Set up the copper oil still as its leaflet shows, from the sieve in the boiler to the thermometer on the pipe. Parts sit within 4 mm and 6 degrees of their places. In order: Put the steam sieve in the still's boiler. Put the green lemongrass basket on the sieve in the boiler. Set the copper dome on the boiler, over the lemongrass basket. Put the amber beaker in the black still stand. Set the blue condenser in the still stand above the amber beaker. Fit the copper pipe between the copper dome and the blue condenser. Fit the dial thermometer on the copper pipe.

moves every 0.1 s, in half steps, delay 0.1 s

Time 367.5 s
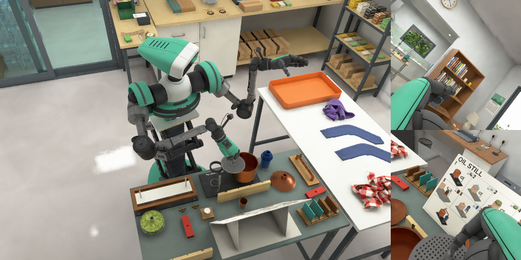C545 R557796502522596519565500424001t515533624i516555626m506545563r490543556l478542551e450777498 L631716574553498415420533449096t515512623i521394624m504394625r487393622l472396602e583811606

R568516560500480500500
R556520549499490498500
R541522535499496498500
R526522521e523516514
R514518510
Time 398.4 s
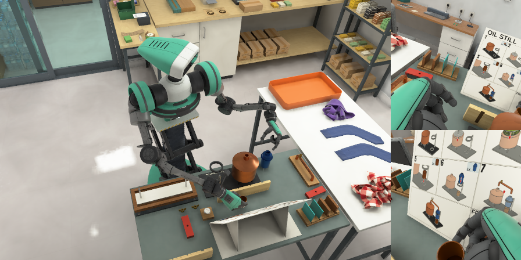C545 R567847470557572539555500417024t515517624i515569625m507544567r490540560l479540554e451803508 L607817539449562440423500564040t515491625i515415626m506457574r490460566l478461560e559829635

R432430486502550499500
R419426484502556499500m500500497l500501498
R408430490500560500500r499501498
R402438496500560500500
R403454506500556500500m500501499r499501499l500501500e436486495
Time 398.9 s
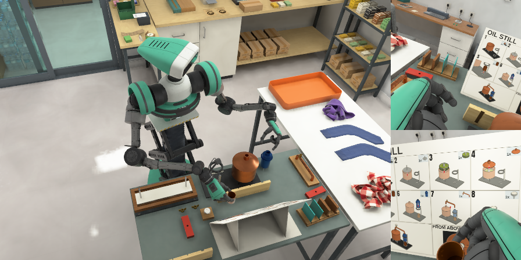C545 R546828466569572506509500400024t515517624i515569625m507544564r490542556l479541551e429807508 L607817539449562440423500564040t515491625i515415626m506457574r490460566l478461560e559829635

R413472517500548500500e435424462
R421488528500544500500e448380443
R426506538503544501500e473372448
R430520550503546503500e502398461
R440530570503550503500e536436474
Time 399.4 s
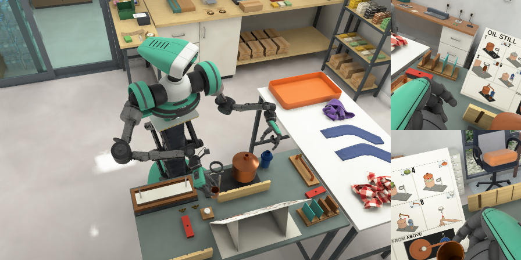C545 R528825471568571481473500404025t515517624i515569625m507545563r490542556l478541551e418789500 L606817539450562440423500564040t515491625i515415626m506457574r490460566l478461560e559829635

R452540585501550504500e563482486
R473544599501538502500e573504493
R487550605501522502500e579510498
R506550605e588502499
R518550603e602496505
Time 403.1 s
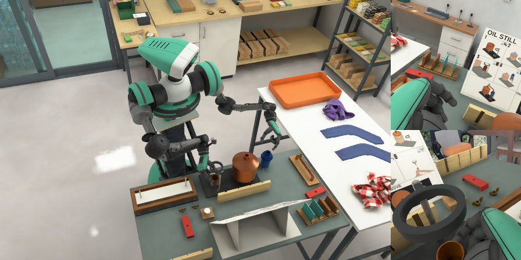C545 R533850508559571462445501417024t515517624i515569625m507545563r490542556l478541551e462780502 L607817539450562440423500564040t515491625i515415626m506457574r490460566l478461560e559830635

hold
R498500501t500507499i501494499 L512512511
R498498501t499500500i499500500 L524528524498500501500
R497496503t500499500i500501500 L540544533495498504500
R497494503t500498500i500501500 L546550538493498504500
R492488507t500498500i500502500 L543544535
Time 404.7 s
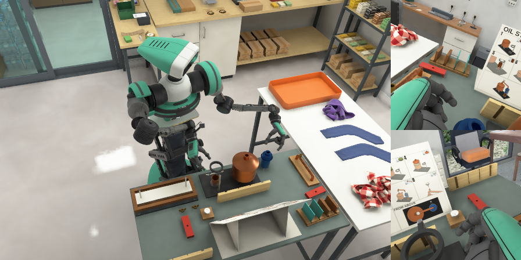C545 R522822511567570475464501407043t515506625i514586625m506543574r490540564l478539558e448748498 L617829548448558437423501564040t515491625i515415626m506457574r490460566l478461560e557830638

R526448422500478500500l500500502e408470496
R533462405500476500500
R536472396500474500500
R534488390500474500500
R530500392497474499500e463504501
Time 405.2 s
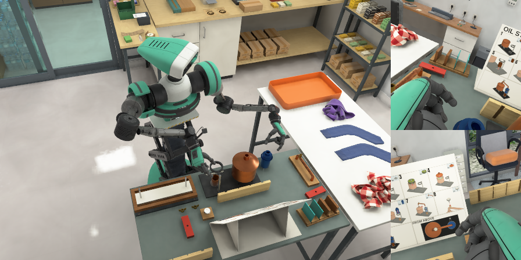C545 R530813492570570488482501402043t515507625i514586625m506543574r490540566l478539560e432743497 L617829548448558437423501564040t515491625i515415626m506457574r490460566l478461560e557830638

R519514402497476499500e468516498
R509522417500480500500e470536493
R496528442500486500500e468548493
R489530466500490500500e467550494
R489514487
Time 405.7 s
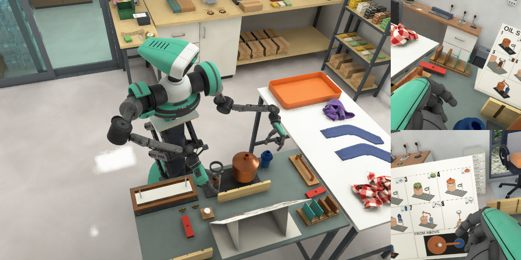C545 R533817472571570500499500400043t515507625i514586625m506543574r490540566l478539560e423749496 L617829548448558437423501564040t515491625i515415626m506457574r490460566l478461560e557830638

R494510496
hold
hold
R501500502
L496506493t500497500i500504500
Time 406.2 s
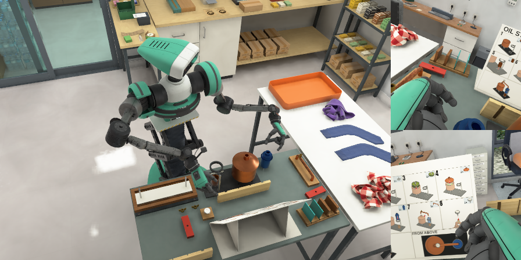C545 R532819471571570500500500400043t515507625i514586625m506543574r490540566l478539560e420752496 L617829548448558437423501564040t515491625i515415626m506457574r490460566l478461560e557830638

L486516481
L479522475t500497500
L477522476t500497500i500504500
L481520479t500497500i500505500
L483518480t500497500i500505500e483504487
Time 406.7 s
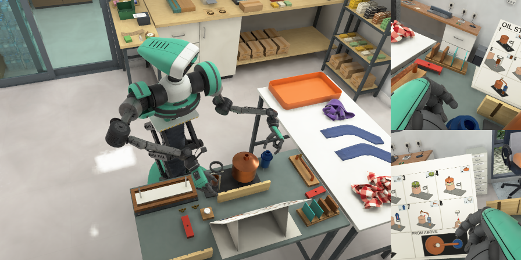C545 R532819471571570500500500400043t515507625i514586625m506543574r490540566l478539560e420752496 L613834542448558437423501564033t515487625i515422626m506457574r490460566l478461560e554832636

L487512485t500496500i500506500
Lt500496500i500506500
Lt500496500i500506500
L500500500t500495500i500507500
Lt500495500i500507500
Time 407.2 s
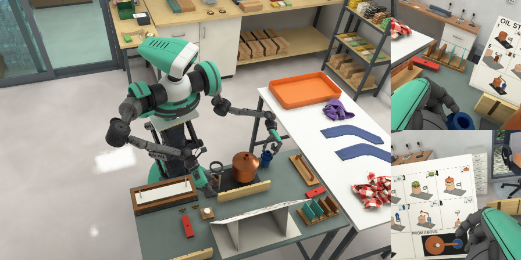C545 R532819471571570500500500400043t515507625i514586625m506543574r490540566l478539560e420752496 L611835541448558437423501564024t515482625i515430626m506457574r490460566l478461560e552832634

Lt500495500i500507500
Lt499495500i500507500
Lt500498499i500504499
Lt500491498i501510497m500500499r500500499l501500499
Lt502483496i503517494m500500497r500500497l501500497
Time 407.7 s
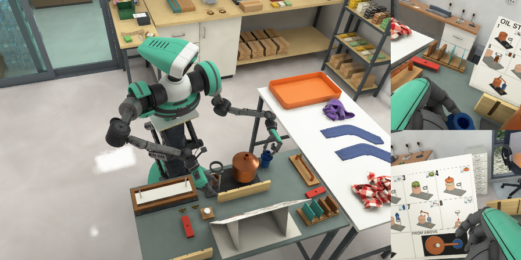C545 R532819471571570500500500400043t515507625i514586625m506543574r490540566l478539560e420752496 L612835541448558437423501564018t515478625i515435626m506457574r490460566l478461560e552832634

Lt502478494i504521492
Lt501482496i503518494m500500497r500500497l501500497
Lt500489498i501511497m500500497r500500497l501500498
Lt500491498i500509497m500500497l501500498
Lt501490498i501510497m500500497r500500497l500500498
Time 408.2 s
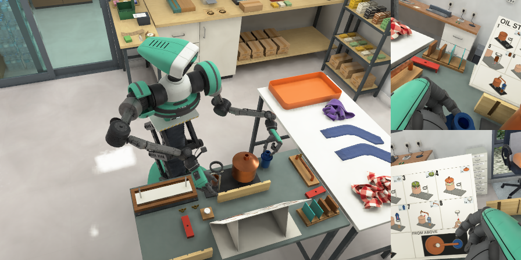C545 R532819471571570500500500400043t515507625i514586625m506543574r490540566l478539560e420752496 L611835540448558437423501564016t515477624i516436626m507456569r490460561l479461555e552832634

Lt502487497i502514496m500500497l500500498
L500496500t502485497i502516495m500500497r500499497l500500498
L498488501t501491498i501510497m500500497l500499498
L496472501m500500497r500499498
L493456504t502490498i502511497m500499498r500499499l500499499
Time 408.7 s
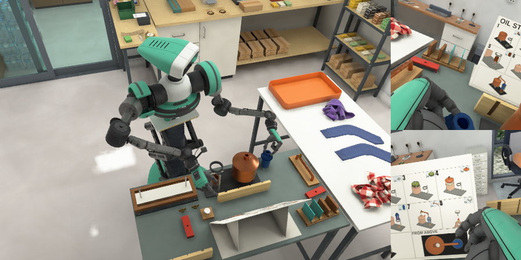C545 R532819471571570500500500400043t515507625i514586625m506543574r490540566l478539560e420752496 L611835541448558437423500564016t514477624i515436626m507456565r490459558l479460552e552832634

L486436509500502500500t503487497i502513496l500499499
L476420512500506500500t503485497i502515496m500499499r499499499
L468406512500510500500t503483496i502517495r499499499l500499499
L459400511498516501500t503481496i503518494
L452398507499522503500t504479495i504520493r500499499
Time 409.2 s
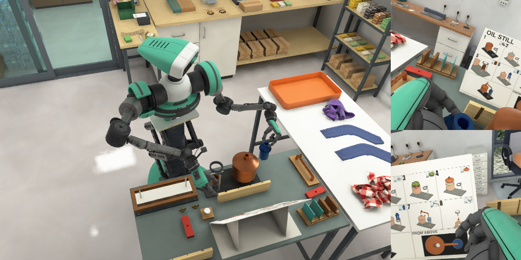C545 R532819471571570500500500400043t515507625i514586625m506543574r490540566l478539560e420752496 L605815543445558440427501568016t514477624i515436626m507455562r490458556l478458551e558830636

L444398501501526502500
L435404494500530500500
L426410486500532500500
L419422476499532503500
L416432466499532503500
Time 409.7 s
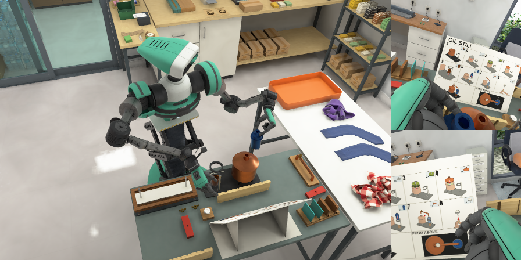C545 R532819471571570500500500400043t515507625i514586625m506543574r490540566l478539560e420752496 L588792541432558456446500584016t515476624i517436626m507455562r490457556l478458551e570824632

L410448455499532503500e535482447
L407460446500532500500e529484438
L405476438500528500500
L403486434498524501500
L405498432499518503500
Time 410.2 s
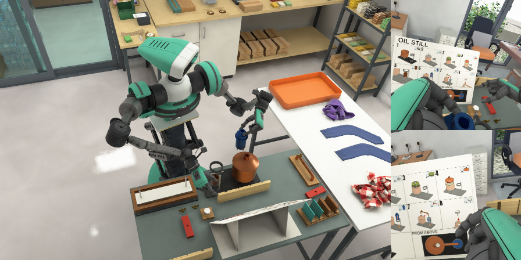C545 R532819471571570500500500400043t515507625i514586625m506543574r490540566l478539560e420752496 L564783529423559475469500595016t515476624i517436626m507455562r490457556l478458551e577820618

L406506429499512503500t505480494
L411514432
L418518436498502501500
L430520447
L444520455e473512469
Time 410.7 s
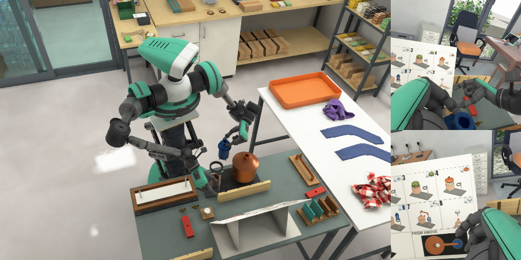C545 R532819471571570500500500400043t515507625i514586625m506543574r490540566l478539560e420752496 L543787513421558480476500597016t516476624i517436626m507455562r490457556l478458551e574820606

L460520469
L475518481
L487514492
L495508497
L499502498
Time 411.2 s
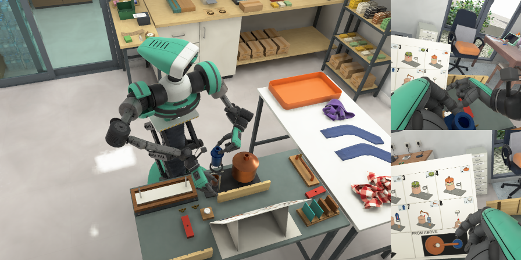C545 R532819471571570500500500400043t515507625i514586625m506543574r490540566l478539560e420752496 L537791508421558480475500597016t516476624i517436626m507455562r490457556l478458551e570822604

L500500500
hold
hold
hold
hold
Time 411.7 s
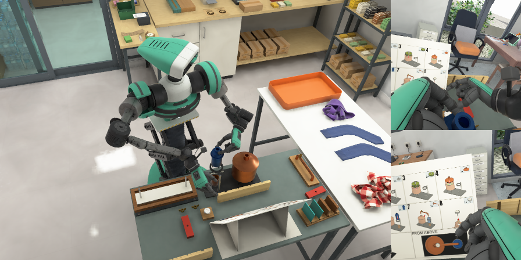C545 R532819471571570500500500400043t515507625i514586625m506543574r490540566l478539560e420752496 L537791508421558479475500597016t516476624i517436626m507455562r490457556l478458551e570823604

L501496502
hold
hold
L501500502
L501504502
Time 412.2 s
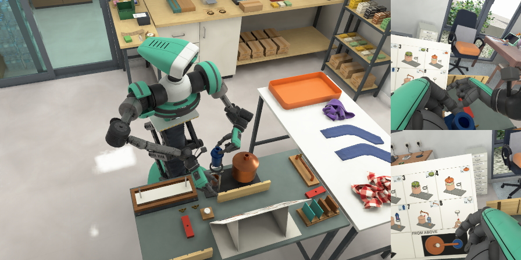C545 R532819471571570500500500400043t515507625i514586625m506543574r490540566l478539560e420752496 L537791508421558479475500597016t516476624i517436626m507455562r490457556l478458551e570823604

L501506504
L501506502t504481495
L501510502
L501514502
L501518502
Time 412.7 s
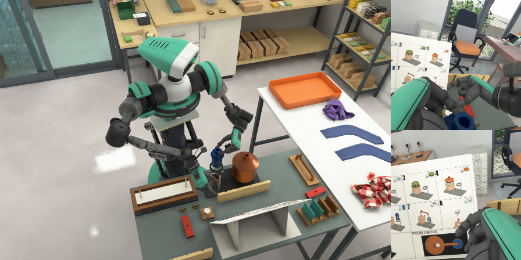C545 R532819471571570500500500400043t515507625i514586625m506543574r490540566l478539560e420752496 L537794508421558479475500597016t517476624i517436626m507455562r490457556l478458551e569823606

L501516502
L500516500
L501520502
L499530503
L501544502
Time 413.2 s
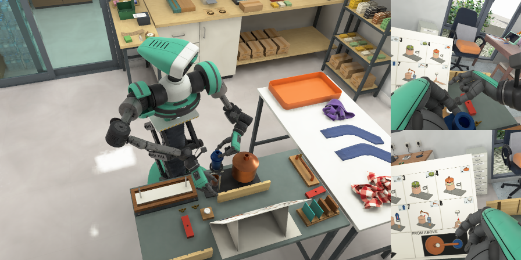C545 R532819471571570500500500400043t515507625i514586625m506543574r490540566l478539560e420752496 L537800508421558479475501597016t517476624i517436626m507455562r490457556l478458551e567825610

L501558502
L501566504
L499558504498500501500
L501542504
L501526502
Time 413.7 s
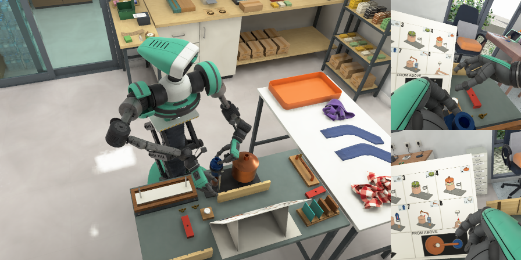C545 R532819471571570500500500400043t515507625i514586625m506543574r490540566l478539560e420752496 L537813508421557479475501597016t517476624i517436626m507455562r490457556l478458551e564828616

L501516502
hold
hold
Li501521492
hold
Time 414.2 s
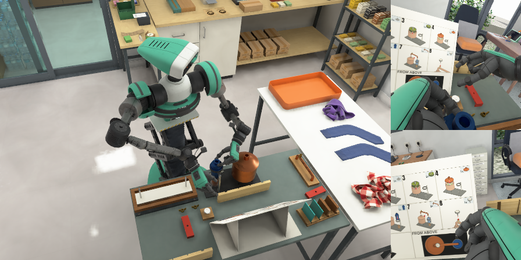C545 R532819471571570500500500400043t515507625i514586625m506543574r490540566l478539560e420752496 L537816508421557479475501597016t517476624i517436626m507455562r490457556l478458551e563829618

hold
Lt502490498i502511497
L503498503t501500500i501500500
Lt501501500i501499500
L506494504t500502500i500499500
L512490505t500502500i500499500
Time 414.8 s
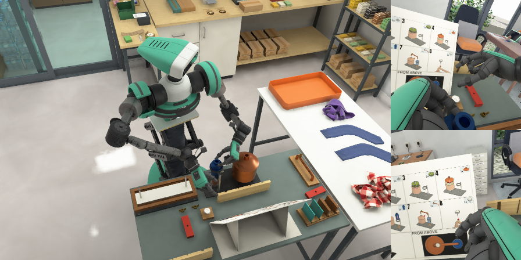C545 R532819471571570500500500400043t515507625i514586625m506543574r490540566l478539560e420752496 L538816509421557479475501597018t517477624i516434626m507455562r490457556l478458551e563829618

L521484506t500503500i500498500
L528480503501494496500t499508500i500490499m500501504r500500503l500501503
L535476499501486491500t499512500i500485499m500501506r500501503
L549468495502476487500t499509500m499500507r500502507l501502506
L562462491503470482500t499503500i500494500m499500506r500501504l500501503
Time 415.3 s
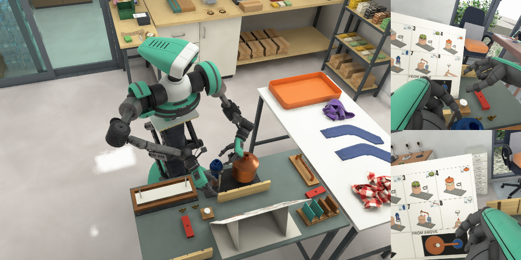C545 R532819471571570500500500400043t515507625i514586625m506543574r490540566l478539560e420752496 L546811509426561473467502594036t516489624i515420625m507456568r490459560l478460554e567827618

L577456486505464477500m500500505l500500503
L584454481507460477500m500501504r500500502l500500502e530478469
L582458482507460477500
L571464486508464480500m500500501r500500502
L555472489508472485500r500500502l501500501
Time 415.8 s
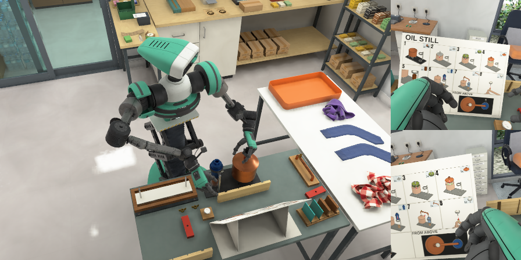C545 R532819471571570500500500400043t515507625i514586625m506543574r490540566l478539560e420752496 L565802505448574457441505581036t515488624i515419625m506457574r490459564l478460558e573823613

L540482493505480490500
L522492497504488492500l501500501
Lr500501501
Ll500501501
hold
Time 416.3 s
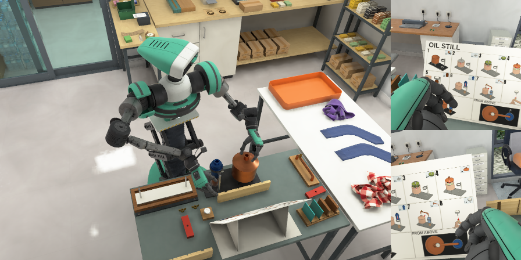C545 R532819471571570500500500400043t515507625i514586625m506543574r490540566l478539560e420752496 L572799503459579454432506573036t515488624i515419625m506457574r490460566l479461560e576819609

hold
L500498500
hold
Lt500502501i500496501m500500505
Lt500510501i503488501m499495523
Lt500518500i505484501m498472544
Lt500520498i506481498m499448543
Lt500514498i506488498m500445526
Lm502467506
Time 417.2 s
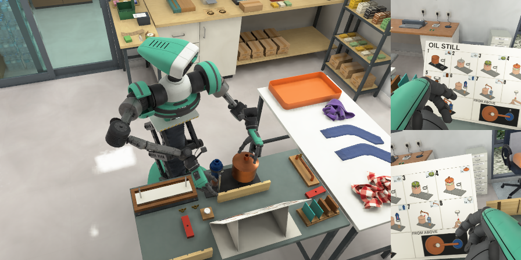C545 R532819471571570500500500400043t515507625i514586625m506543574r490540566l478539560e420752496 L572799503459579454432506573084t515508624i521398625m504420623r490460566l478461560e576819609

Li502498499m502484500
hold
Lt500498500i500501500m501501500
L512504505t500490501i500509501m500509500
L531512511t500485501i500515501m500512500
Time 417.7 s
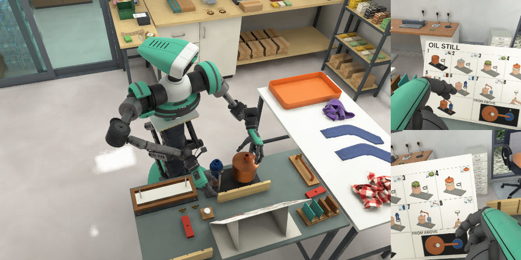C545 R532819471571570500500500400043t515507625i514586625m506543574r490540566l478539560e420752496 L572799503459579454432506573096t515511623i524395624m507395625r490460566l478461560e576819609

L557524520501496497500t500485501i500514501m500512500
L577532524503490495500t500487500i500512500m500512500
L593538527507478489500t500487500i500512500m500512500
L599542527512466486500t500493500i500511500m500512500
L601544526517458482500t500495500i500505500m500505500
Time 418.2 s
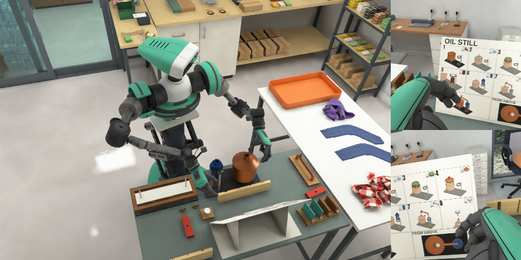C545 R532819471571570500500500400043t515507625i514586625m506543574r490540566l478539560e420752496 L587805508464581453427507568060t515490624i524416625m506415625r490460566l478461560e578819616

L602546522519456481500t500497500i500503500m500505500
L602548522520454483500t500497500
L603548521520454485500i500503500
L602550524522454484500t500491499i500506499m500505499r500499498l501499498
L602548524523454486500t500499500i500501500m499500500r500499500l501500500
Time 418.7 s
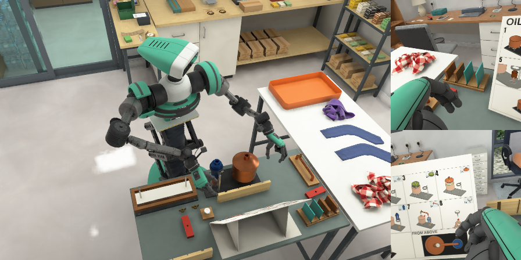C545 R532819471571570500500500400043t515507625i514586625m506543574r490540566l478539560e420752496 L616819515495592461407510535045t515484624i524424625m506423625r490460566l479461560e580817617

L602548524524454488500i500498500m500499500r500500501
L605548525524454490500l500500501e512480460
L603548528525454492500e513476454
L604548530525452494500e511472444
L600546529524454496500
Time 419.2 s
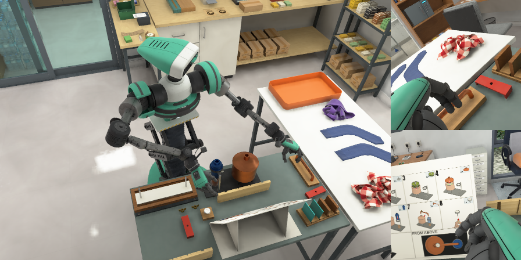C545 R532819471571570500500500400043t515507625i514586625m506543574r490540566l478539560e420752496 L640830522512597480401513504045t515483624i524423625m506423625r490460566l479461560e582813610

L593540529522458497500
L577532524518466498500
L558524517515474500500
L535514510508484499500
L514504504504492499500
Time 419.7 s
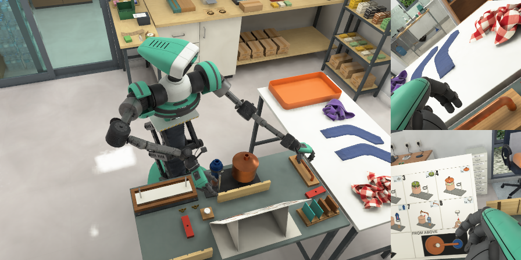C545 R532819471571570500500500400043t515507625i514586625m506543574r490540566l478539560e420752496 L661840529516599502405516475045t515483624i524423625m506423625r490460566l479461560e584805595

hold
hold
L500498500
L501502502t500496500i500503500m500503500
L504518505t500494500i500505500m500505500
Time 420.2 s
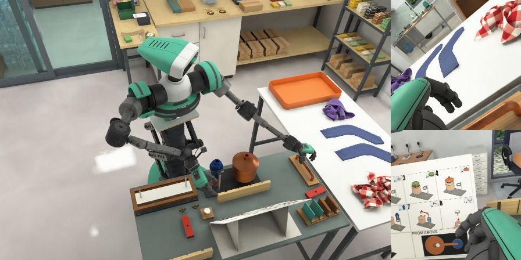C545 R532819471571570500500500400043t515507625i514586625m506543574r490540566l478539560e420752496 L663840530516599505406517472044t515482624i524423625m506424625r490460566l479461560e584803593

L507536508i500505500m500505500
L509542508t500495500i500505500m500505500
L506538506t500496500i500505500m500505500
L506530504t500496500i500505500m500505500
L503526503t500496500i500505500m500505500
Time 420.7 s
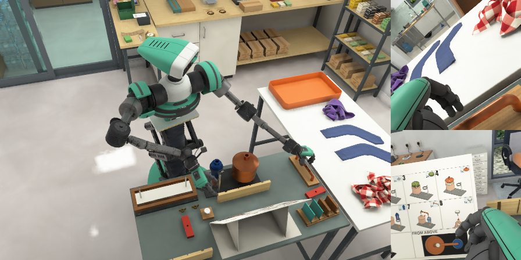C545 R532819471571570500500500400043t515507625i514586625m506543574r490540566l478539560e420752496 L665849531516599505406517472028t515474625i524432625m506432625r490460566l479461560e583805593

L503514501t500496500i500505500m500505500
L500506500t499495500i500505500m500505500
Lt499495500i500505500m500505500
Lt500495500i500505500m500505500
Lt500495500i500505500m500505500
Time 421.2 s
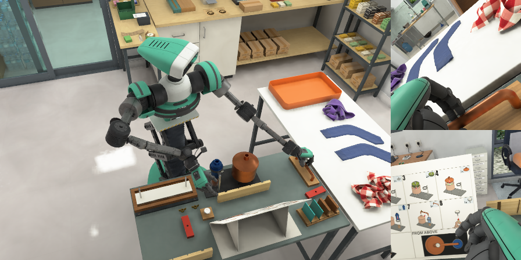C545 R532819471571570500500500400043t515507625i514586625m506543574r490540566l478539560e420752496 L665851531516599504406517472015t515469625i524439625m506439625r490460566l479461560e583805592

Lt500500499i500505500m500501500
Lt501494498i499502499m500502499r500500499
Lt501489497i499503499m500504498r500500497l500500498
Lt502484495i499504497m499505497
Lt501486496i499506498r500500497l501500497
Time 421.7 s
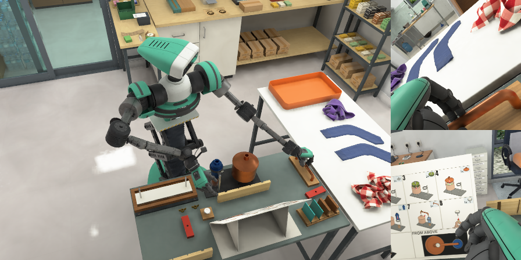C545 R532819471571570500500500400043t515507625i514586625m506543574r490540566l478539560e420752496 L665851531516599504406517471012t515467624i524441626m506441625r490460564l479461558e583805592

Lt501486496i499507498m499507497r500500497
Lr500500497l501499497
Lr500500497
Re491520499
Re480542498 Lr500500497l500500498
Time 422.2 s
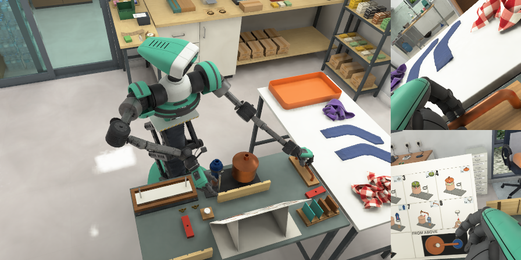C545 R532819471571570500500500400043t515507625i514586625m506543574r490540566l478539560e420752496 L665851531516599504406517472011t515467624i524441626m506441625r490460560l479460555e583805592

Re477558499
R500498500e475560502
Re482560504 Lr500499498l500499498
Re483560506
Re485560507
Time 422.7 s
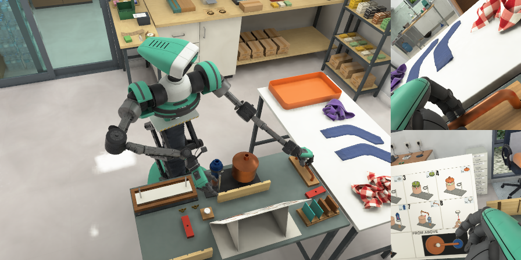C545 R532818471571571500500500400043t515507625i514586625m506543574r490540566l478539560e415768496 L665851531516599504406517471011t515467624i524441626m506441625r491459557l479459552e583805592

Re489562510 L500498500r499498499l500499499
R501500502e489560512
R500498500499500498500e493544511
Re496524506
hold
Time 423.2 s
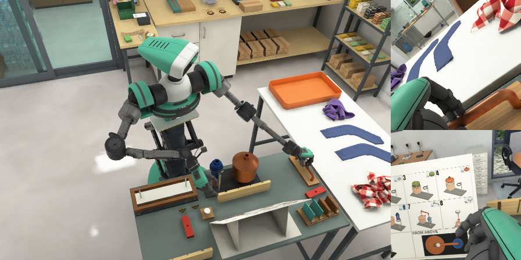C545 R532819471571570500500500400043t515507625i514586625m506543574r490540566l478539560e413779498 L665851531516599504406517471011t515467624i524441626m506441625r490458556l478458551e583805592

hold
hold
R491514492501494502500t500499500 L500482500
R484530482499488504500t500504500i501496500l501500499 L498464501
R472550471501482508500t500501500i501500500l501500500 L493452498
R466562465499476511500t500502500i500497500 L482452497
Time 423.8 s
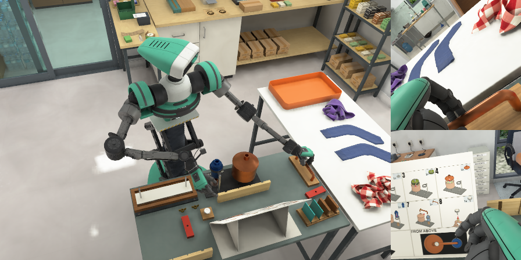C545 R531821469570571503504500400042t515507625i515585625m506543574r490540566l478539559e411780499 L665848531516599504406517472011t515467624i524441626m506441625r490458556l478458551e583805593

R456572462500472513500t500499500i500502500 L463446491
R450578461497472511500 L443438485
R449574466498482507500 L422434479502506499500e497510511
R455566472 L410434474502514499500e497512516
R466548479 L403438472501532502500e498516528
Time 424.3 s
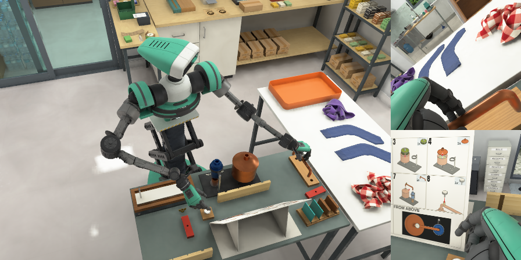C545 R519841460561577516525500403042t515508625i515586625m506543574r490540566l479539559e406780501 L652833528517598504405518474011t515467624i524441626m506441625r490458556l478458551e583807596

R474536485 L398444472501548502500e500520538
R487518492 L397448472501560502500e501518542
L392452472501562502500e501514537
L392456472501562502500
L390460472501562502500
